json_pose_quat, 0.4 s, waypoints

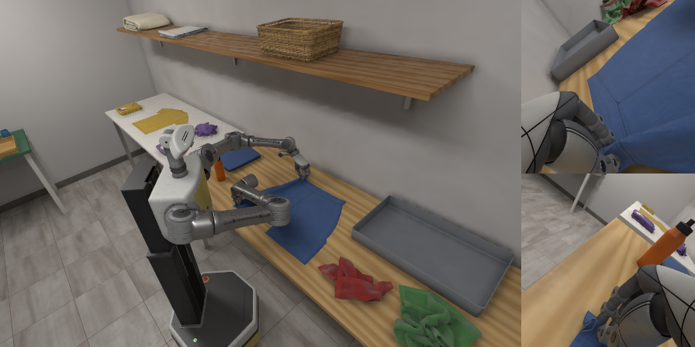R 221 295 38, -3 4 -100, -64 76 5, 0, tips 18 48 132, 25 62 135, 6 61 135, -11 58 132. L 613 484 38, 3 -4 -100, -67 74 -5, 2, tips 18 -44 133, 24 -62 135, 7 -62 135, -11 -57 131. Base. Camera 440 -959 1131, -5 81 -58, 100 -1 -9
{"right": {"position": [0.221, 0.295, 0.038], "rotation": [0.009, 0.344, -0.939, -0.026], "gripper": 0.000, "thumb": [0.018, 0.048, 0.132], "index": [0.025, 0.062, 0.135], "middle": [0.006, 0.061, 0.135], "ring": [-0.011, 0.058, 0.132]}, "left": {"position": [0.613, 0.484, 0.038], "rotation": [0.009, -0.359, 0.933, -0.024], "gripper": 0.002, "thumb": [0.018, -0.044, 0.133], "index": [0.024, -0.062, 0.135], "middle": [0.007, -0.062, 0.135], "ring": [-0.011, -0.057, 0.131]}, "base": [0.000, 0.000, 0.000]}

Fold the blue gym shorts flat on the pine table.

{"right": {"position": [0.221, 0.295, 0.043], "rotation": [0.009, 0.343, -0.939, -0.025], "thumb": [0.021, 0.074, 0.119], "index": [0.022, 0.044, 0.128], "middle": [0.006, 0.052, 0.131], "ring": [-0.011, 0.056, 0.132]}, "left": {"position": [0.614, 0.484, 0.043], "gripper": 0.000, "thumb": [0.021, -0.071, 0.120], "index": [0.022, -0.045, 0.128], "middle": [0.006, -0.054, 0.131]}}
